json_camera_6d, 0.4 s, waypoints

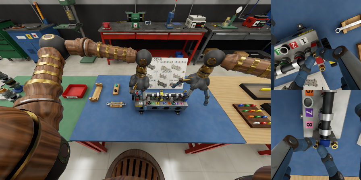R 382 33 652, 0 66 75, 69 -54 48, 9, tips 0 -14 178, 115 0 177, 2 15 179, -115 0 177. L 16 31 654, -9 66 75, -92 24 -32, 8, tips 0 13 179, 123 0 175, 0 -15 179, -116 0 177. Base. Head 10 48. Camera 689, 0 -66 -75
{"right": {"position": [0.382, 0.033, 0.652], "rotation": [-0.726, -0.514, 0.458, 0.688, -0.543, 0.481], "gripper": 0.009, "thumb": [0.000, -0.014, 0.178], "index": [0.115, 0.000, 0.177], "middle": [0.002, 0.015, 0.179], "ring": [-0.115, 0.000, 0.177]}, "left": {"position": [0.016, 0.031, 0.654], "rotation": [0.384, 0.713, -0.587, -0.919, 0.236, -0.315], "gripper": 0.008, "thumb": [0.000, 0.013, 0.179], "index": [0.123, 0.000, 0.175], "middle": [0.000, -0.015, 0.179], "ring": [-0.116, 0.000, 0.177]}, "base": [0.000, 0.000, 0.000], "head": [0.176, 0.841]}

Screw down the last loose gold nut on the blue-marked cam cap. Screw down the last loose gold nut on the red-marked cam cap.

{"right": {"position": [0.383, 0.028, 0.645], "rotation": [-0.727, -0.512, 0.458, 0.687, -0.544, 0.482], "gripper": 0.014, "thumb": [0.000, -0.017, 0.179], "index": [0.116, 0.000, 0.177], "middle": [0.002, 0.018, 0.179], "ring": [-0.116, 0.000, 0.177]}, "left": {"position": [0.016, 0.025, 0.647], "rotation": [0.384, 0.713, -0.587, -0.919, 0.235, -0.315], "gripper": 0.014, "thumb": [0.000, 0.017, 0.179], "index": [0.123, 0.000, 0.175], "middle": [0.000, -0.018, 0.179], "ring": [-0.116, 0.000, 0.176]}, "base": [0.000, 0.000, 0.000], "head": [0.176, 0.841]}
